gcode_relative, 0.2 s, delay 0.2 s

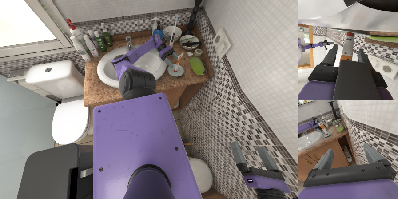R 438 -36 1014, 37 88 -28, 91 -40 -5, 94. L 367 537 924, 46 -84 -28, 88 48 2, 66. Camera 65 59 1446, 10 42 -90, 97 -24 0

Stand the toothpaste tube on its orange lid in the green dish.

T2 G91 G1 X-6.6 Y13.2 Z17.6
